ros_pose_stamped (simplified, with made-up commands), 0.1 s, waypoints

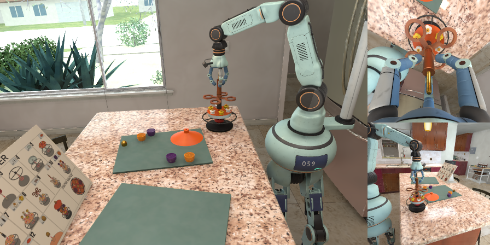R -216 -397 1167, -1 0 -100, -100 -7 1, 32, tips 0 -24 146, 21 12 146, -20 12 146. Base. Camera 1160 -528 1590, -91 -4 -42, -2 100 -6
pose: {position: {x: -0.2160, y: -0.3970, z: 1.1666}, orientation: {x: 0.733, y: -0.680, z: -0.003, w: 0.003}}
gripper: {position: 0.0320}
thumb: {thumb_x: 0.0000, thumb_y: -0.0243, thumb_z: 0.1463}
index: {index_x: 0.0210, index_y: 0.0120, index_z: 0.1461}
middle: {middle_x: -0.0203, middle_y: 0.0118, middle_z: 0.1461}
base: {forward: 0.0000, left: 0.0000, turn_left: 0.000}

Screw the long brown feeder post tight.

pose: {position: {x: -0.2158, y: -0.3971, z: 1.1661}, orientation: {x: 0.867, y: -0.498, z: -0.003, w: 0.002}}
gripper: {position: 0.0322}
thumb: {thumb_x: 0.0000, thumb_y: -0.0244, thumb_z: 0.1463}
index: {index_x: 0.0206, index_y: 0.0118, index_z: 0.1461}
middle: {middle_x: -0.0199, middle_y: 0.0117, middle_z: 0.1460}
base: {forward: -0.0002, left: 0.0000, turn_left: 0.000}
